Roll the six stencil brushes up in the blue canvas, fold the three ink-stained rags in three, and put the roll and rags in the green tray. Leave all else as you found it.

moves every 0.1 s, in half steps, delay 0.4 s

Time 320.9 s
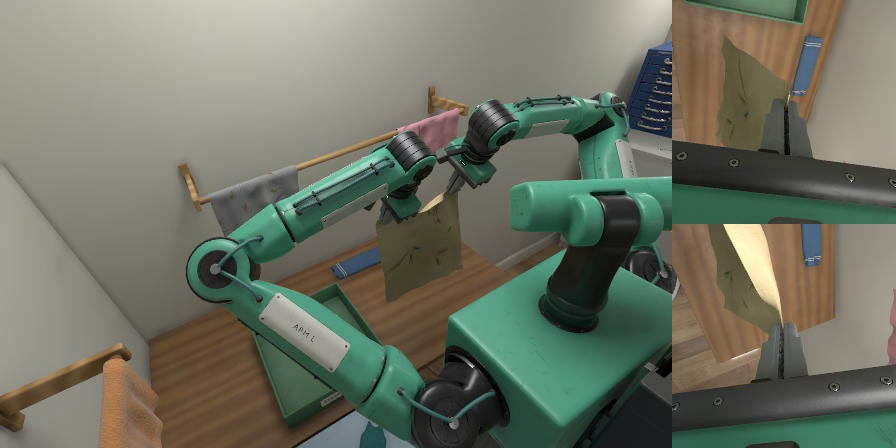C537 R557623431481591538457458580002e648594449 L512622406480591537457458580002e443592344

hold
hold
hold
hold
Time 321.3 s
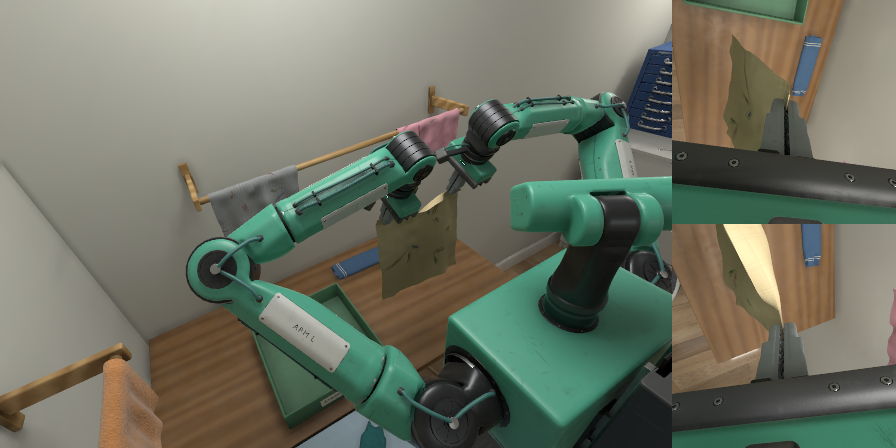C537 R557622431481591538457458580002e648594449 L512622406480591537457458580002e443592344

hold
hold
hold
hold
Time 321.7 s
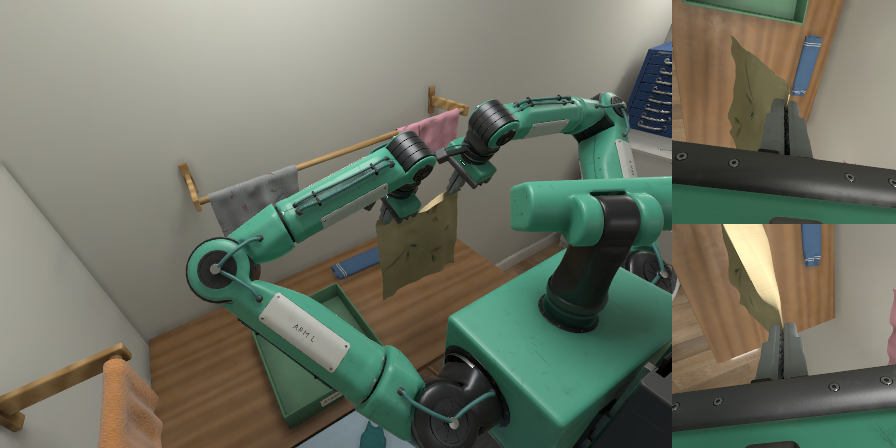C537 R557622431481591538457458580002e648594449 L512622406480591537457458580002e443592344

hold
hold
hold
hold
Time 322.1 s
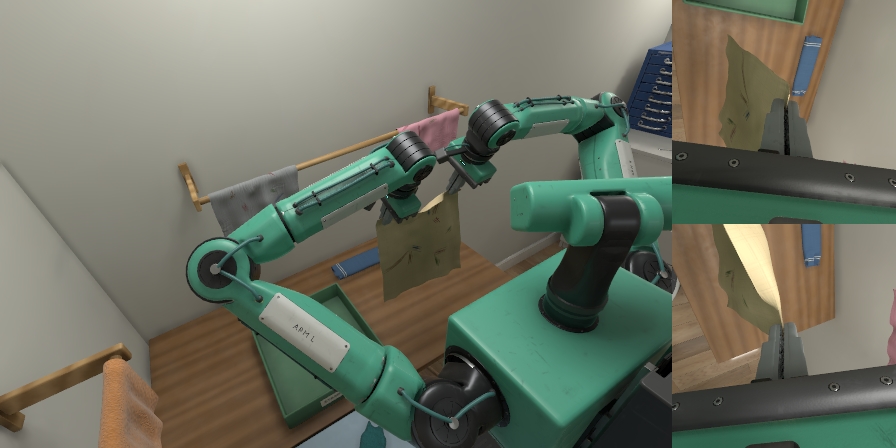C537 R557623431481591538457458580002e648594449 L512622406480591537457458580002e443592344

hold
hold
hold
hold
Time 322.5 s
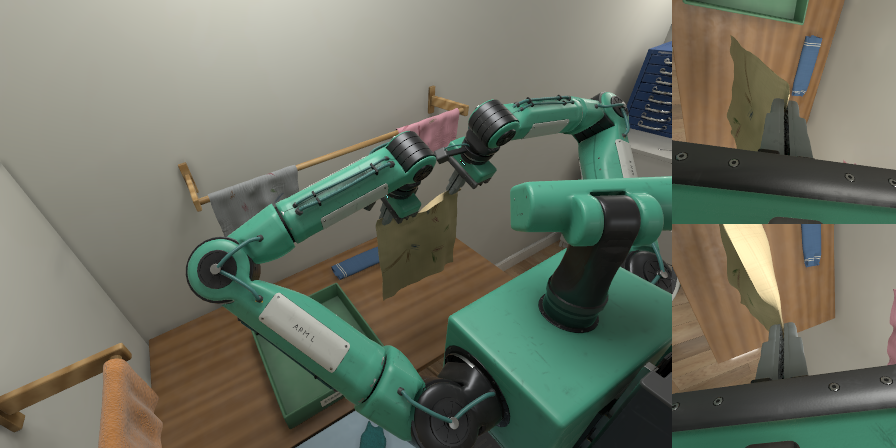C537 R557623431481591538457458580002e648594449 L512622406480591537457458580002e443592344

hold
hold
hold
hold
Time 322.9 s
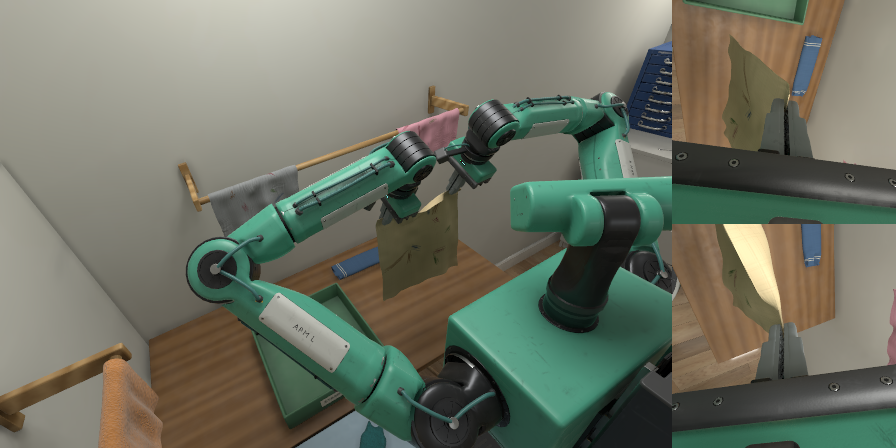C537 R557622431481591538457458580002e648594449 L512622406480591537457458580002e443592344

hold
hold
hold
hold
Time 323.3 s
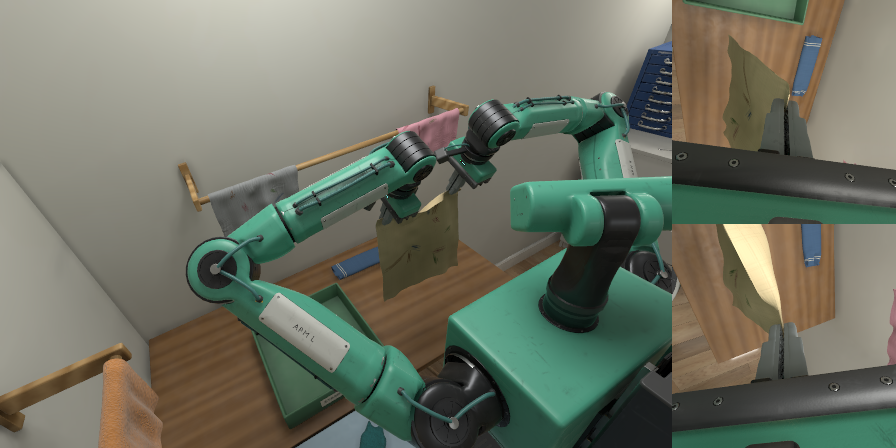C537 R557623431481591538457458580002e648594449 L512622406480591537457458580002e443592344

hold
hold
hold
hold
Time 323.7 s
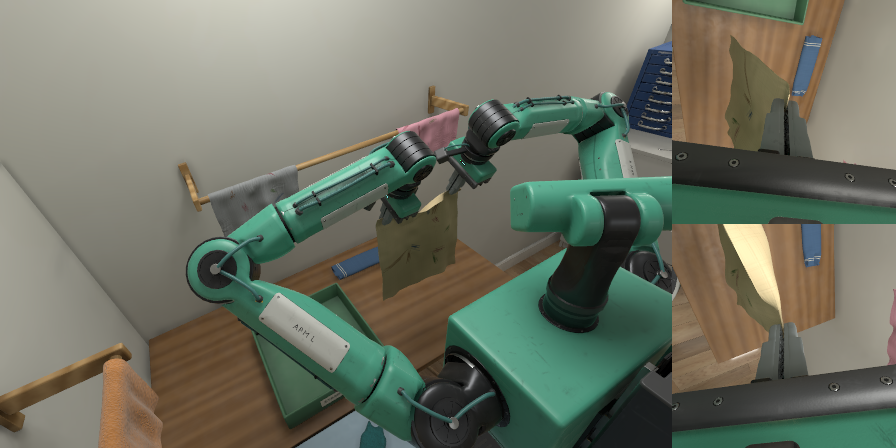C537 R557623431481591538457458580002e648594449 L512622406480591537457458580002e443592344

hold
hold
L501500498
R499502502 L499504502
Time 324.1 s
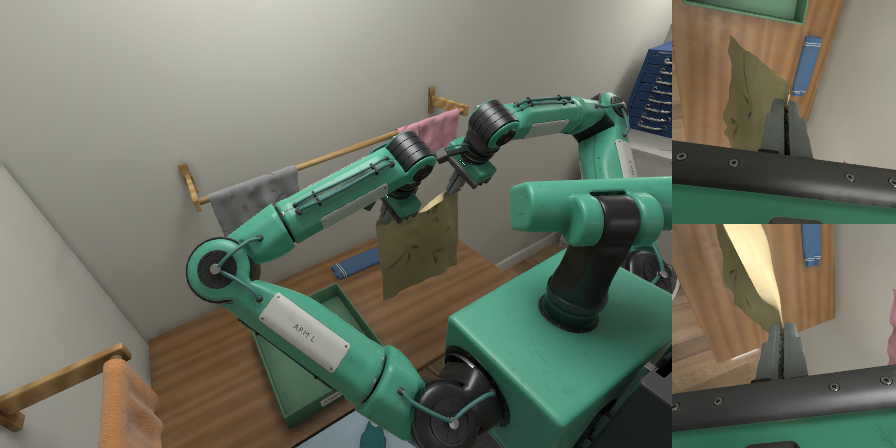C537 R557623431481591538457458580002e648594449 L512622406480591537457458580002e443592344

R497508505 L497508505
R493516512 L492514511
R489522519499502502500 L489522517
R487528525 L486528522
R486532526 L486532526
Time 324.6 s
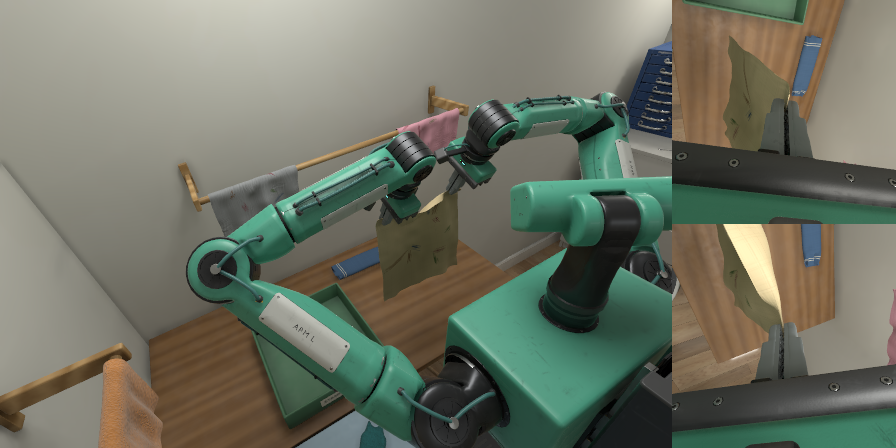C537 R557623431481591538457458580002e648595450 L511623407480591537457458580002e442593345

R486532526 L485534528
R485532528 L483534527
R485532528 L484532525
R486534526 L484532525
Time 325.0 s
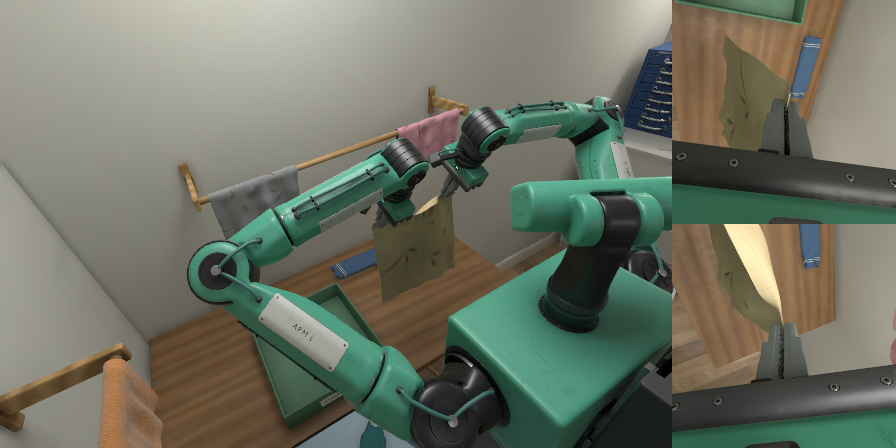C537 R554629436480591537458458580002e647599452 L508629412480591537457458580002e440597347

R487534527e497518510 L486534526
R486532529 L485534528
R485532528 L485532528500502500500
R485534528 L483532527
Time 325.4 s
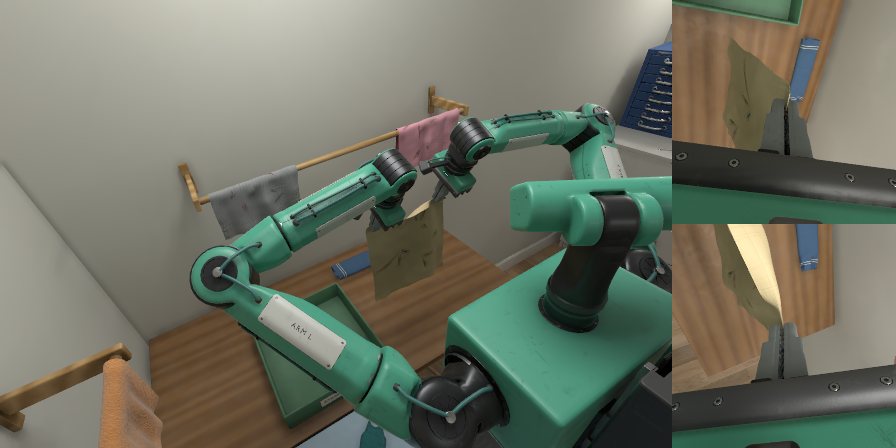C537 R550637443480591537458458580002e646604455 L505637418480591537457458580002e438603349

R486534526 L484534525e496518507
R486534526 L486534526
R487534525 L487534525
R487534525 L487534525
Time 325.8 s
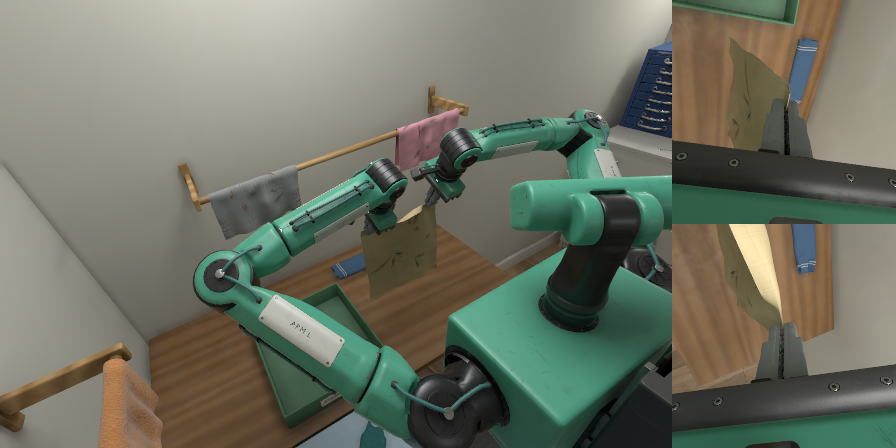C537 R547645449480591537458458580002e645608457 L501645425481591537458458580002e437608351

R486534526 L485536524
R486536526 L485536524
R487536525 L485536524
R488536523e494516506 L488536523
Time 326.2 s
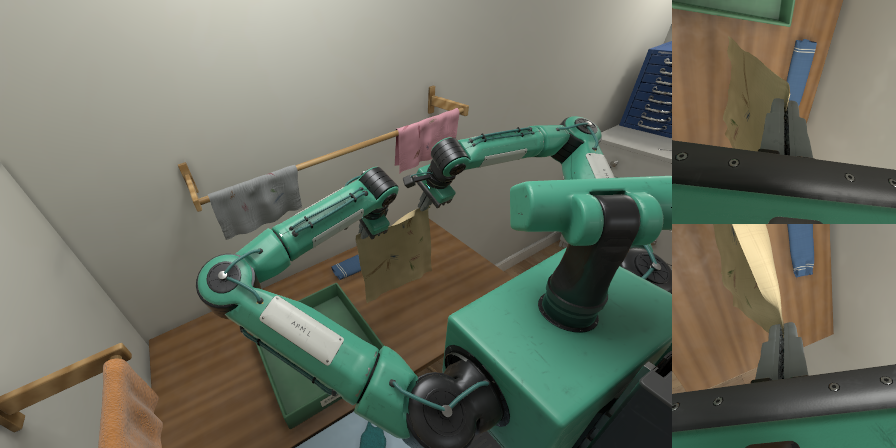C537 R544653456480591537458458580002e643613460 L497653431480591537458458580002e436612353

R490536518 L490536518
R494536511 L494536511
R500536500 L498536499
R506538489 L504536489e497514501
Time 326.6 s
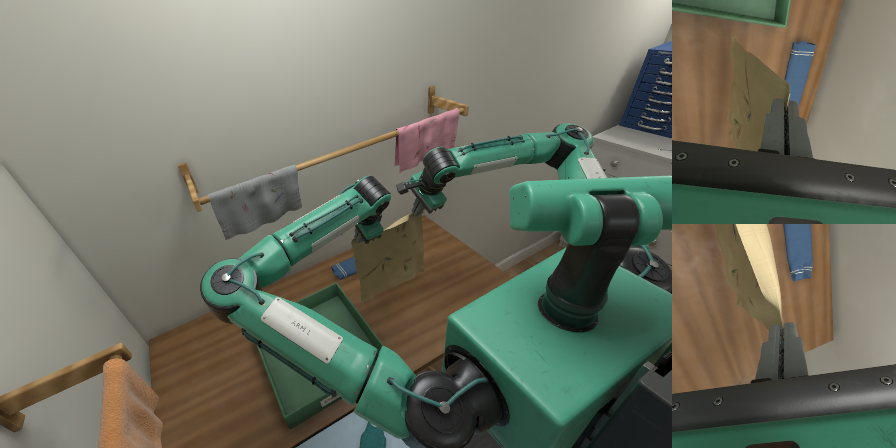C537 R540661462480591537458458580002e642618461 L494662437480591537458458580002e435618355

R511536479 L511536479e499510502
R515532472 L515532472
R518528467 L519530465498500499500
R518526462498500499500 L518526462
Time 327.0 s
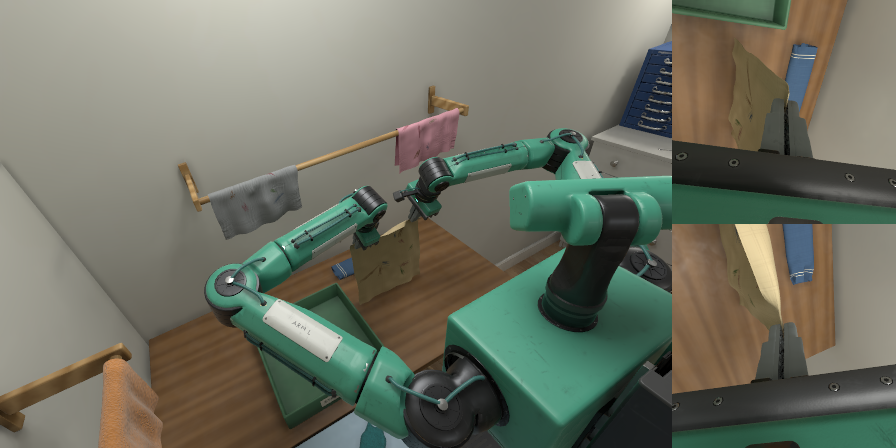C537 R539669464480591537458458580002e641621462 L492669439480591537458458580002e435621356

R519526460 L518524462498500499500
R521526461496500498500 L521524461496500498500
R521526461495500497500 L521526461495500497500
R520526463495500497500 L521526461495500497500
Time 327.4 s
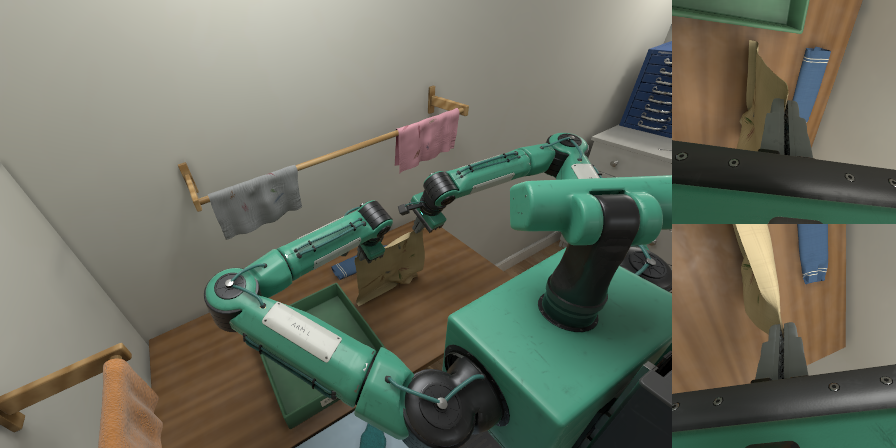C537 R542677459480591537458458580002e643624463 L496677434480591537458458581002e434623356

R520528463495500497500e502508501 L518528462495500497500
R518530462495500497500 L518530462495500497500
R518528462493500496500 L518530462493500496500e501508503
R520530463493500496500 L520530463493500496500
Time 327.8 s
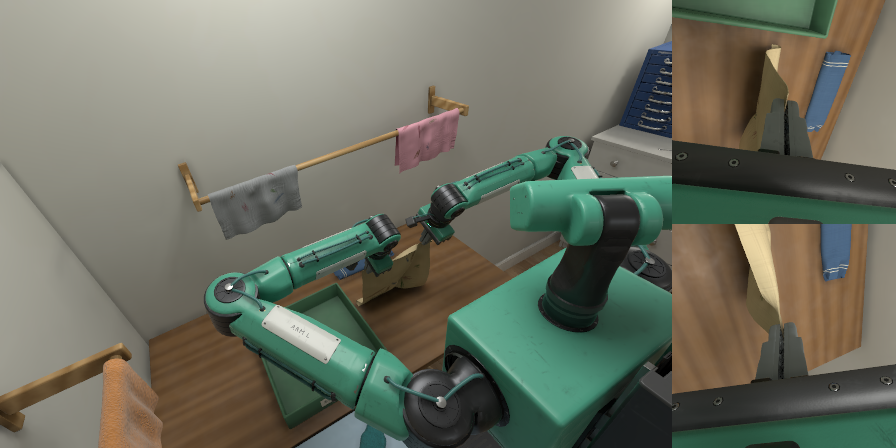C537 R547684449481592535457461581002e644627463 L500684424482592535457461582002e433627355

R520530463493500496500 L520528463493500496500
R520530463491500495500 L520530463491500495500
R518532462491500495500 L519532465491500495500
R517534464491500495500 L519534465491500495500
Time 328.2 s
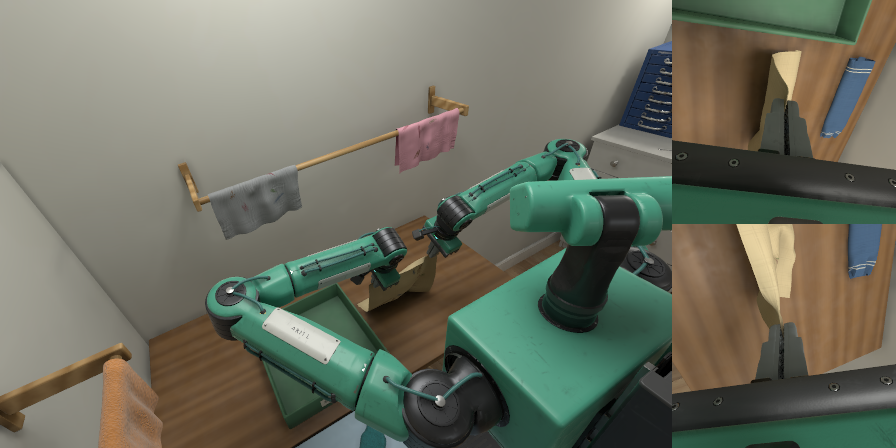C537 R551689442483594531457465583002e644629463 L504690417484594531457465583002e433628355

R519534465489500494500 L519532465489500494500
R519534465489500494500 L519532465489500494500
R518532467489500494500 L517534464489500494500
R518534467489500494500e495518502 L517534464489500494500
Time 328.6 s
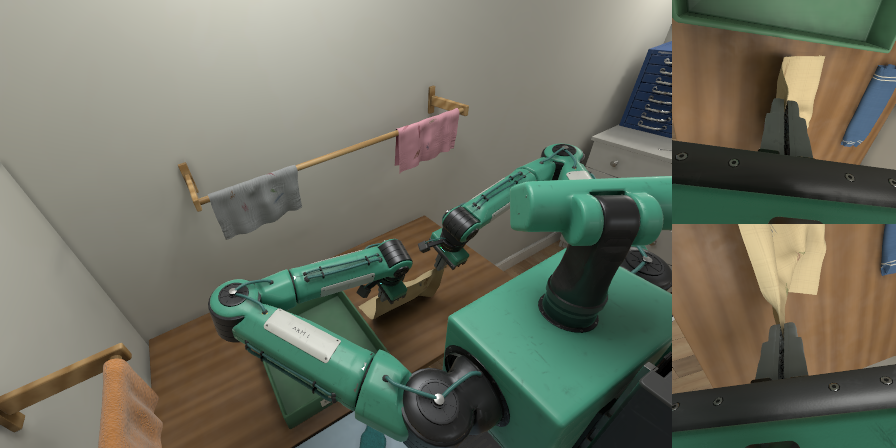C537 R555698433487596525455472585002e643634464 L509698409487596525455472585002e433633357

R516534466489500494500 L516534466489500494500
R516536466489500494500 L518536467489500494500
R518536467489500494500 L517536468489500494500
R517536468491500495500 L517536468491500495500
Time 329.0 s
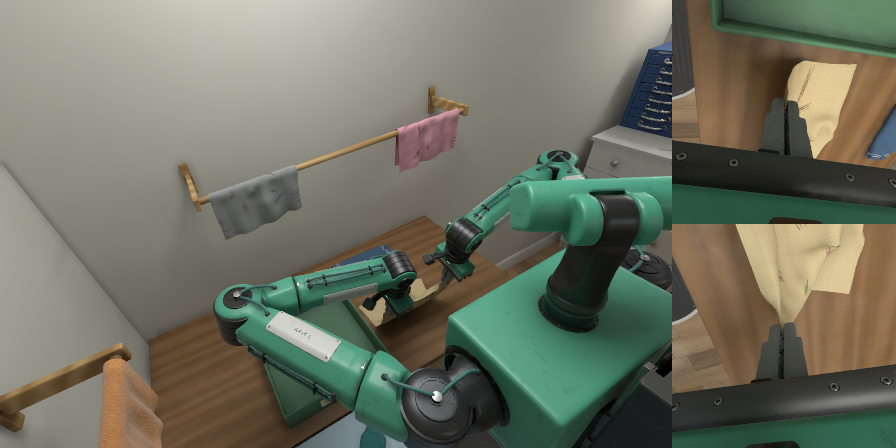C537 R559705426491598517454481587002e642638465 L513706401491598517454481587002e433638358

R516536470490500497500 L517536468491500495500
R516536470489500494500 L516536470491500495500
R514534474491500495500 L514532474491500495500
R511528476493500496500 L512528477491500495500
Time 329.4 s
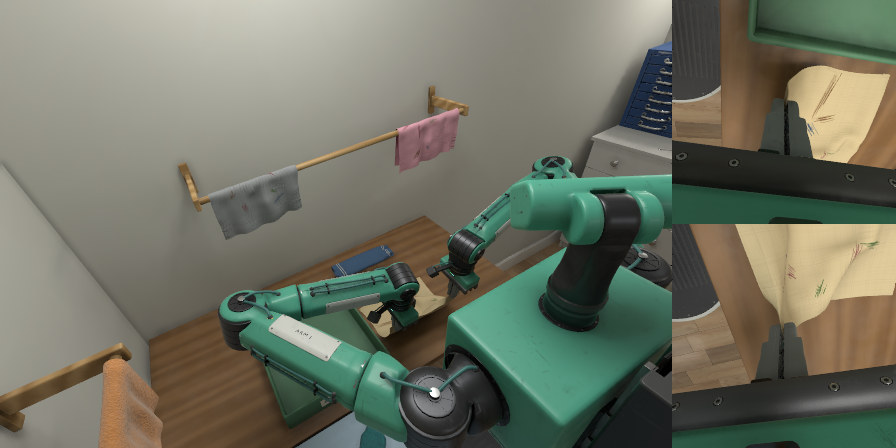C537 R563714419495599509454490588002e641644465 L516714394495599509454490588002e433645359

R510518482495500497500 L509520484e504508505
R506510489496500498500e500504500 L506512489496500498500e503502504
R503504495 Le501506498
hold
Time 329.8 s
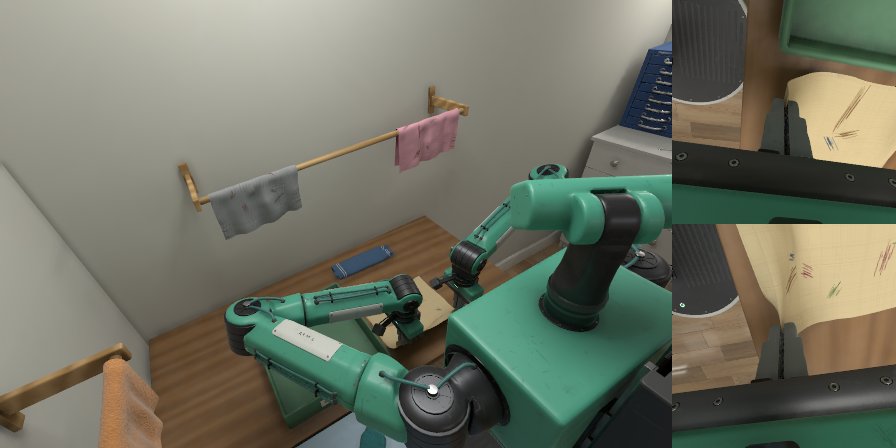C537 R566721414498600503454496588002e641649465 L519721389499600503453497588002e433650359

R501500498 L499500497
hold
hold
hold
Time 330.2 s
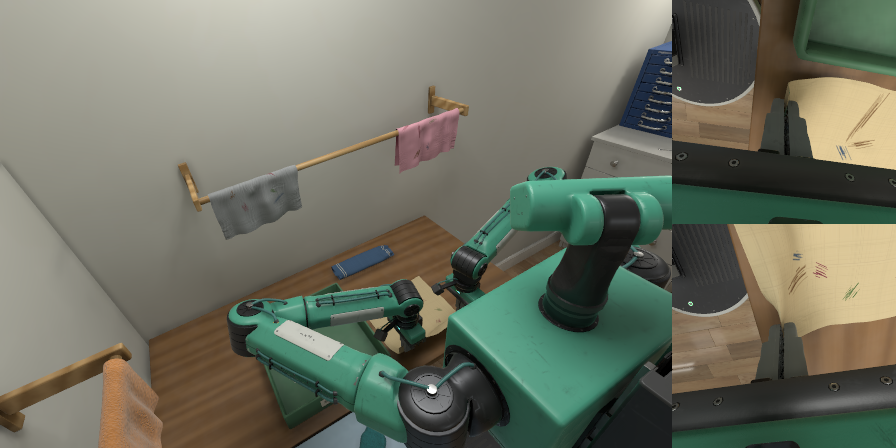C537 R567724411500600500454500589002e640651465 L521724386500600500453500589002e434651360

hold
R499494502 L499494502502500501500
R497490505502500501500 L497490505
R494484511504500502500 L494484511504500502500
R491478516505500503500 L490478518505500503500
R488470523507500504500 L488470523505500503500
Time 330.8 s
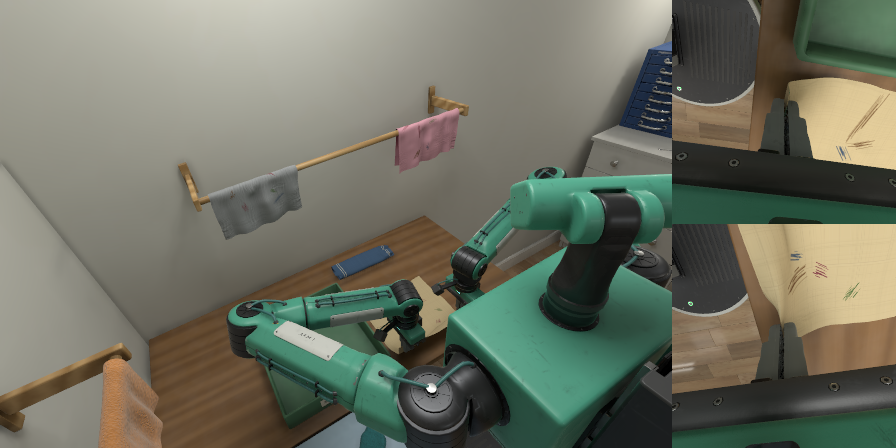C537 R567724411500600500453500589002e641650465 L520724386500600500453500588002e434651360

R485464528507500504500 L485464528507500504500
R483460532507500504500 L484460530509500505500
R483458532509500505500 L483458532508500507500
R483456532509500505500 L482458533508500507500
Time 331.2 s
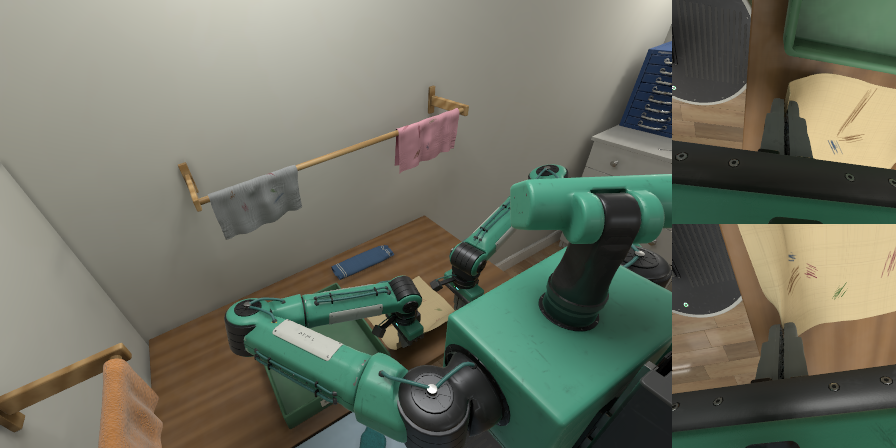C537 R565720415498600503454496588002e641647465 L519720390499600503453497588002e433648359

R482458533509500505500 L484458534509500505500
R482460533509500505500 L482458533509500505500
R482460533510500503500 L482460533509500505500e500470496
R481460535510500503500 L481460535509500505500
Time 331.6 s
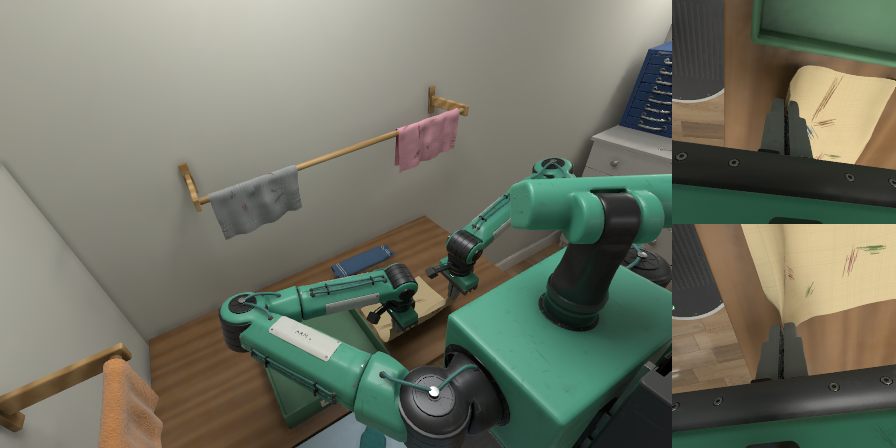C537 R562711422495599509454490588002e643641465 L515711397495599509454490588002e433641358

R481460535509500505500 L481460535509500505500
R481460535507500504500 L481462535507500504500
R481462535507500504500e502476496 L480462537507500504500
R480462537509500505500 L480462537509500505500
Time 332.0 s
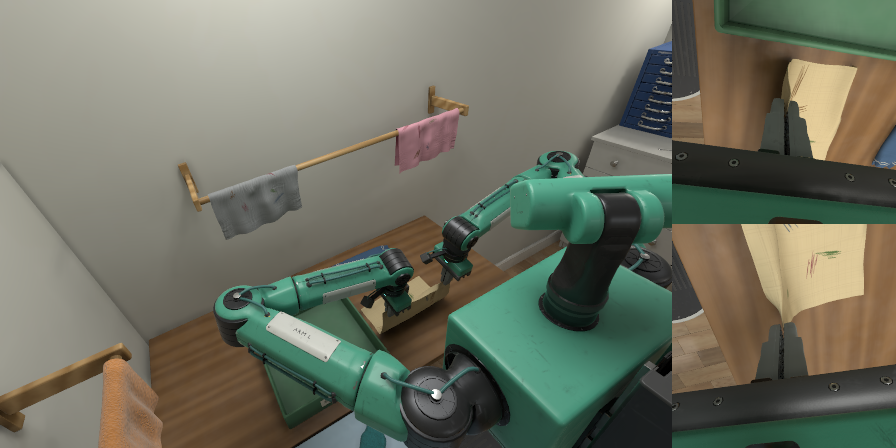C537 R558704429492599515454483587002e643637465 L511704404492599514454483587002e432637358

R480462537509500505500 L480462537509500505500
R480462537507500504500 L482462538507500504500
R480462537507500504500 L482464538507500504500e503480499
R480462537507500504500 L480464537509500505500e504480500
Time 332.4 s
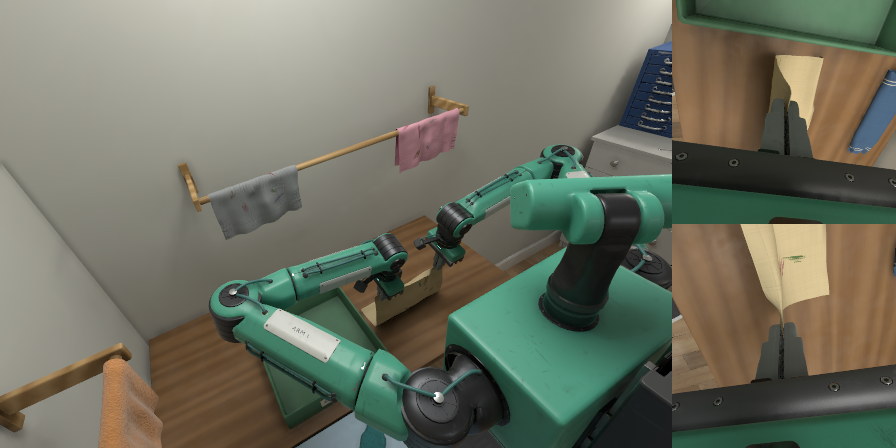C537 R553695437489597520455477586002e643632464 L506695413489597520455477586002e432632356

R480464537507500504500 L480462537509500505500e503484499
R480464537509500505500 L480464537508500502500e503488499
R479464539509500505500 L479466539507500504500
R479466539507500504500 L478466540507500504500
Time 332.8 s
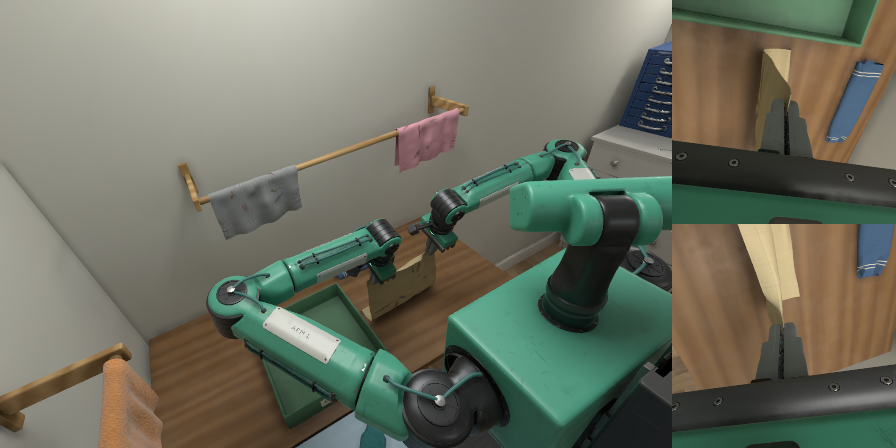C537 R549687446487596526455471585002e643628463 L502687421486596525456471585002e433628356

R480470541505500503500 L480468541507500504500
R480470541505500503500 L480470541507500504500
R478470540507500504500 L478470540505500503500
R478472540507500504500e489488499 L478472540505500503500
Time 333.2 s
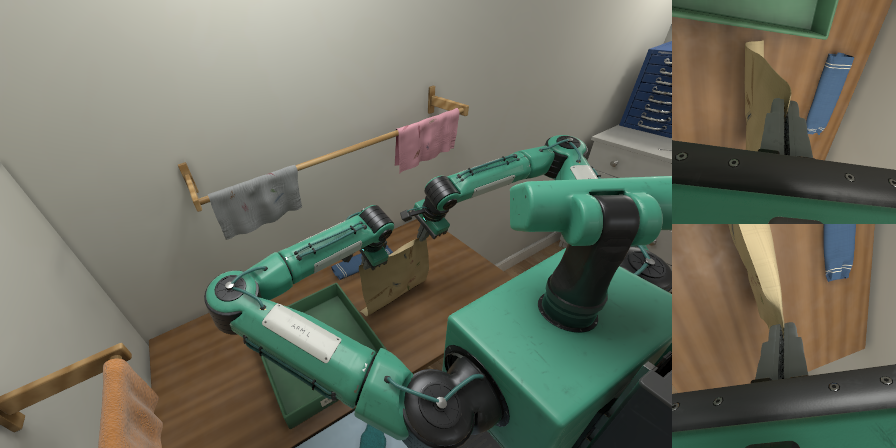C537 R543679456483593531456464583002e642625463 L496679431483594531457465583002e434624356

R478474540505500503500 L478476540505500503500
R478480540 L478480540
R479486539504500502500 L478486540504500502500
R482490533 L484490534e508496511
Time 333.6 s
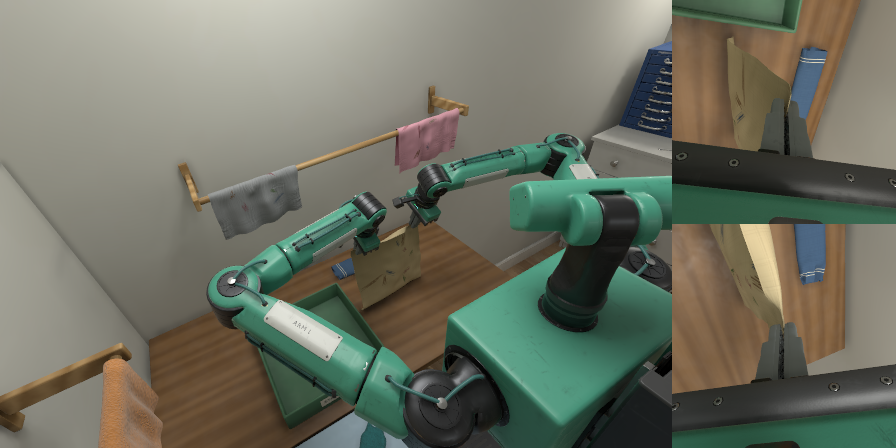C537 R539673465482592535457461581002e640624463 L492673440481592534457461582002e435623357

R486494526 L487494527
R491496516 L490496518
R494496511 L495498509
L498498504
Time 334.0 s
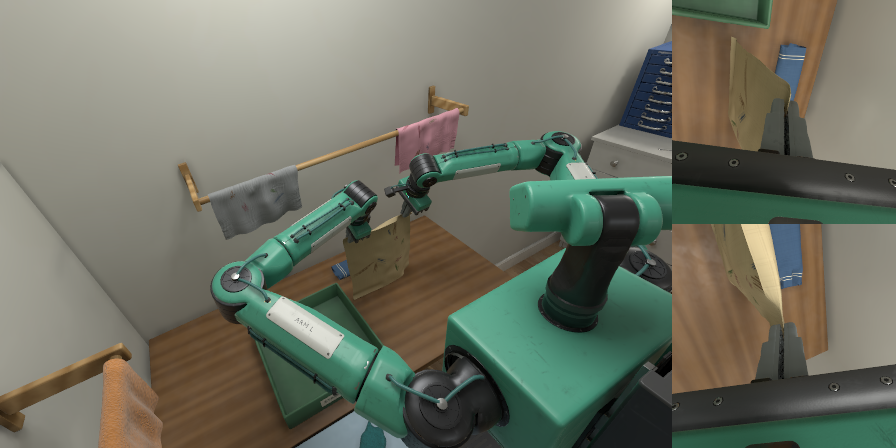C537 R533669475480591537458458580002e637622463 L486669451480591537458458581002e437622360

hold
hold
hold
hold
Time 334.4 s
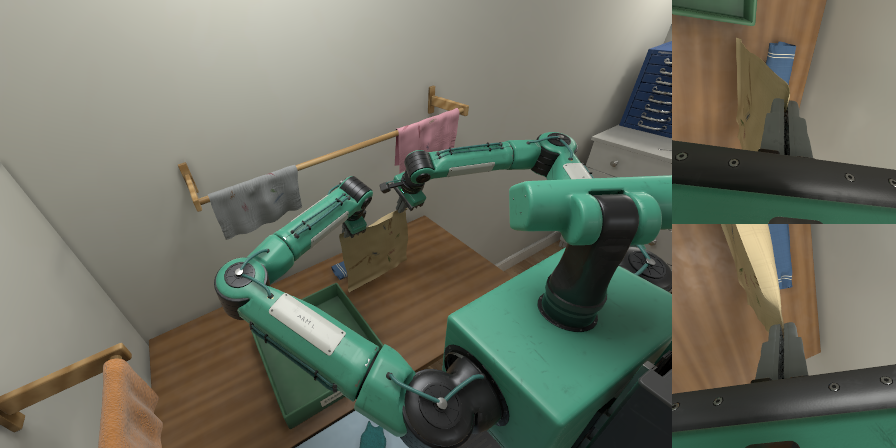C537 R531669479480591538458458580002e635622463 L484669454480591537458458580002e438622361

hold
hold
R503502495 L503500495
R504506493 L505504491
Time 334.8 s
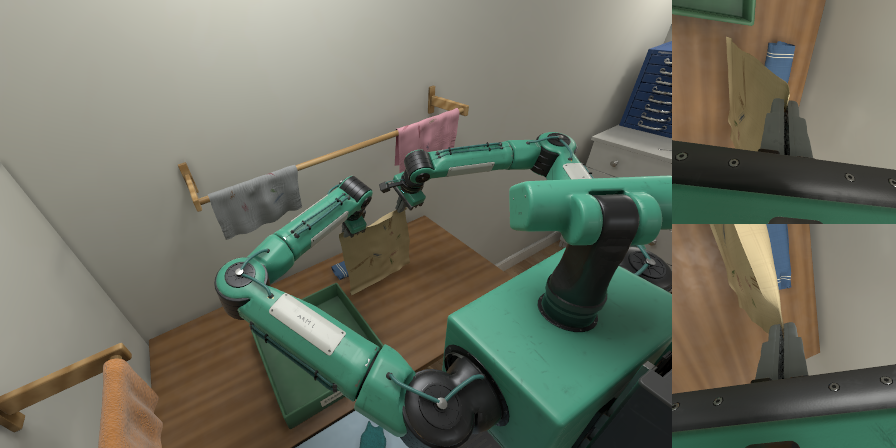C537 R531669479480591538458457580002e635622463 L484669455480591537458458580002e438622361

R507510488 L505510487501500498500
R510512482 L508514481
R511516476 L512514477
R515518472 L515516472
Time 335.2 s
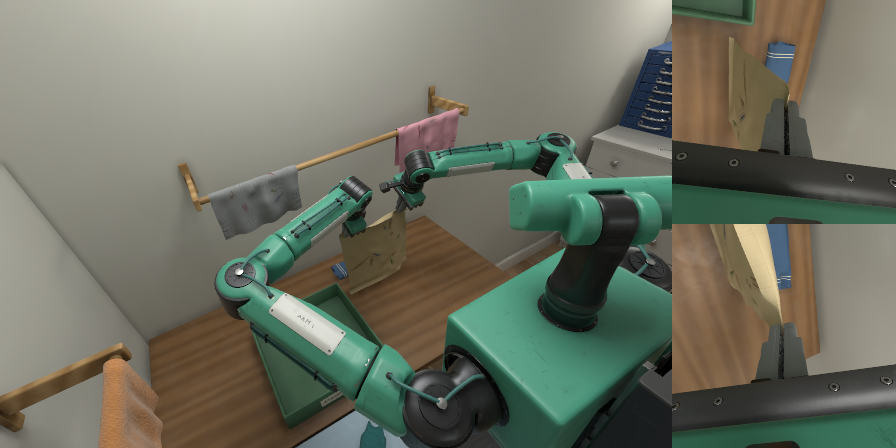C537 R531669479480590538458457580002e635623463 L485669454480591537458458580002e438622361

R516516470e512500500 L516516470
R517512468 L516512470
R517510468498500499500 L515510467
R517512468 L516512466
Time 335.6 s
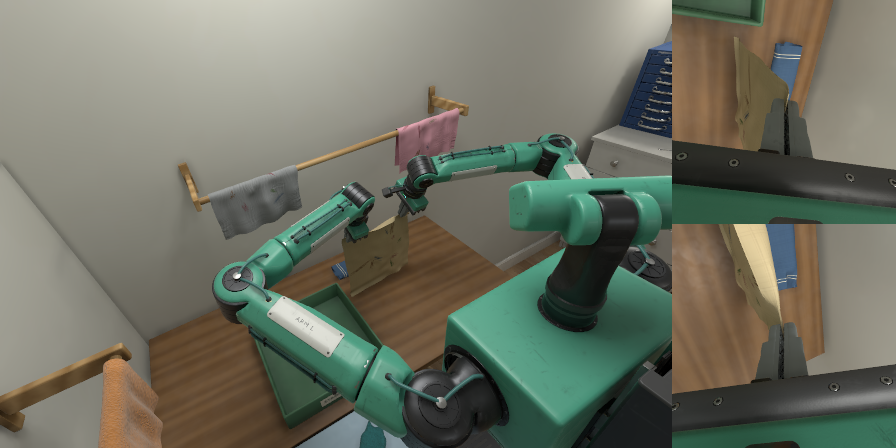C537 R533672476480590538458457580002e637624463 L486672451481591538458458580002e436623360

R515512467 L517512468
R515512467 L517512468e497498494
R517512468 L515512467
R517512468498500499500 L517510468498500499500
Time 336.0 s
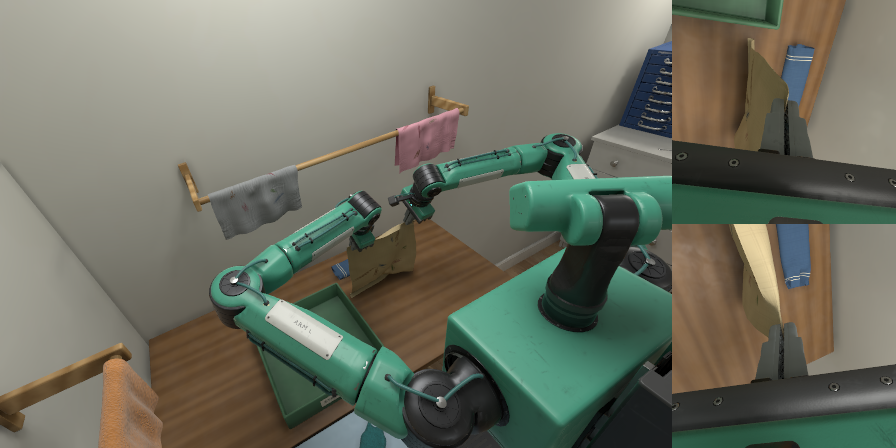C537 R537675469480591537458458580002e640624463 L490675444480591538458458580002e435624358

R517514468 L517512468
R517514468498500499500 L515514467498500499500
R517514468496500498500 L515516467496498498500
R517514468496500498500 L517514468
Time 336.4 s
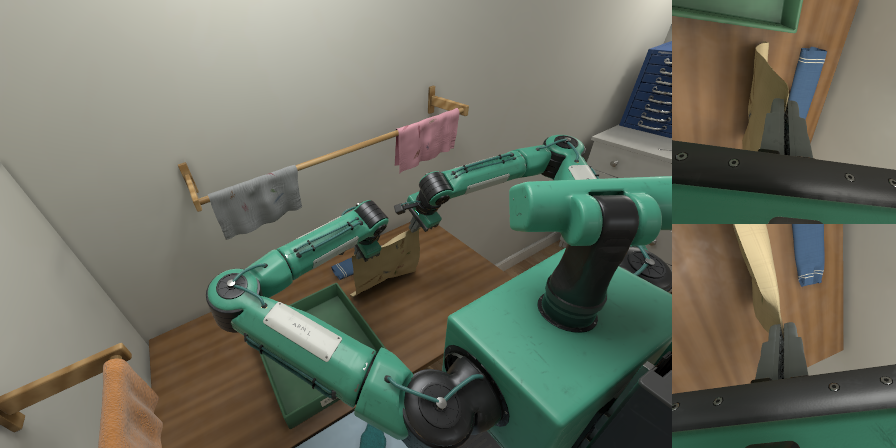C537 R540678462480591537458458580002e642625463 L493678438480591538458458580002e434624356

R515514467496500498500 L517514468496500498500
R515514467e500500500 L517514468
R515516467496500498500 L516516470496500498500
R516518470496500498500 L515518469496500498500
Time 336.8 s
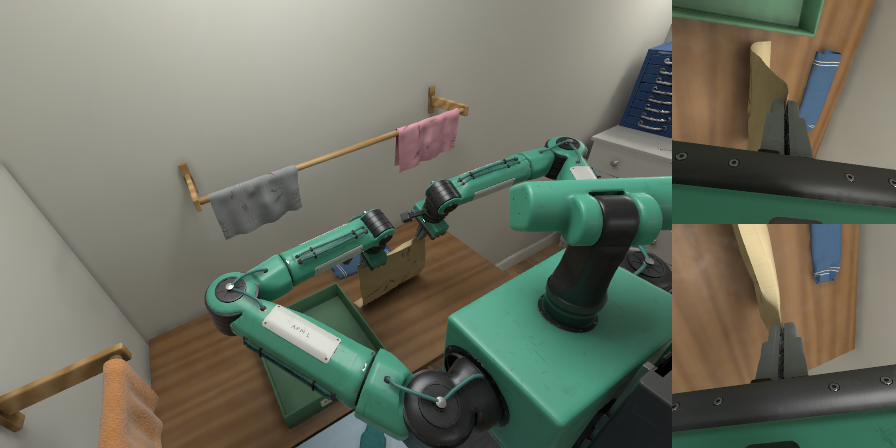C537 R544682456481592535457460581002e643627463 L497682431481592536457460581002e433626355

R515520472495500497500 L515520469495500497500
R516520470495500497500 L515520472495500497500
R515522472495500497500 L515520472495500497500
R515522472495500497500 L515522472495500497500e499506502
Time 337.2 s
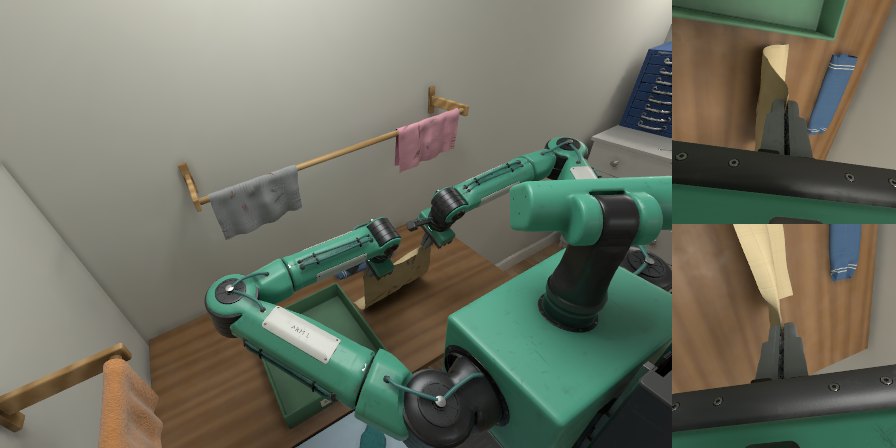C537 R548686448482593533457463582002e644628463 L501686423483593533456462582002e433628355

R515522472495500497500 L515522472495500497500
R515522472495500497500 L515522472495500497500
R514524471493500496500 L515524472493500496500
R513524473493500496500 L514524474493502496500
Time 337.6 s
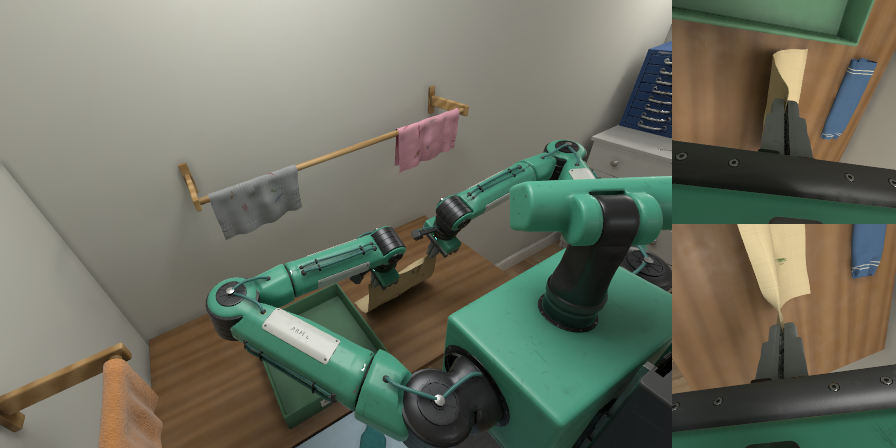C537 R551690443484594530456466583002e644630464 L504690418484594530456466583002e432630356

R514524474495500497500 L513524473495500497500
R514524474495500497500 L514524471495500497500
R514524474493500496500 L514522474493500496500
R514524474493500496500 L513524475493500496500
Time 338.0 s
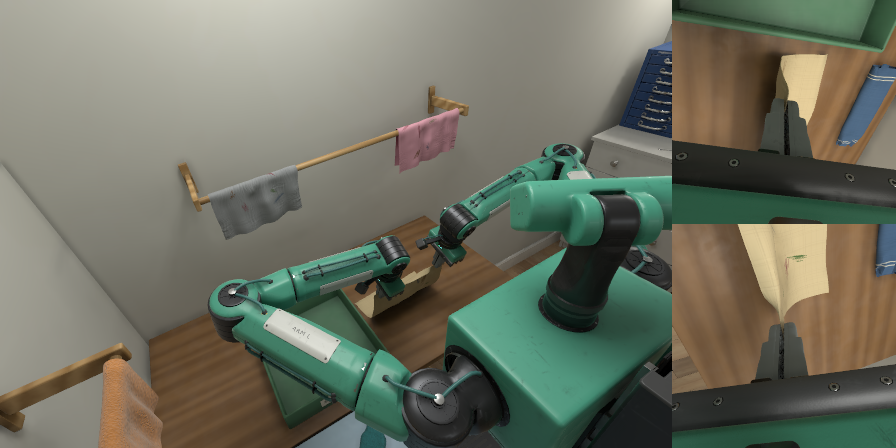C537 R554696437486596526456471585002e644632464 L507695412487596526455471584002e432632356

R514524474493500496500e499510502 L514526474493500496500
R512524474493500496500 L514524474495500497500
R512526474493500496500 L514524474495500497500
R514526474493500496500 L513526475493500496500
